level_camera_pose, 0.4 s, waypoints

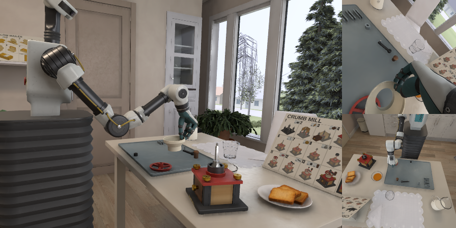R 65 252 1133, -20 97 -15, 75 25 62, 0, tips 15 39 124, 23 53 125, 6 52 125, -10 43 56, -22 41 51. Base. Camera 1143, 0 12 99, 100 -3 0
R516563533480597485575525562000t500500500i500500500m500500500r500500500l500500500 B500500500

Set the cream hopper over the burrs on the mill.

R529548502480597485574525563000t501514495i499493497m500495497r500499500l501500500
